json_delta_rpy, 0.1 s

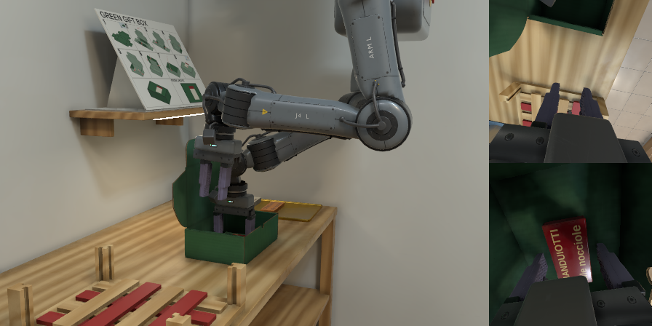R 362 9 825, 0 0 -100, -100 0 0, 79. L 322 214 996, 8 5 -100, -100 -1 -8, 34. Base. Camera -170 1205 1241, 38 -91 -16, -92 -39 1

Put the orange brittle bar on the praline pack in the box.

{"right": {"position": {"x": -0.1, "y": 0.1, "z": 19.5}}}
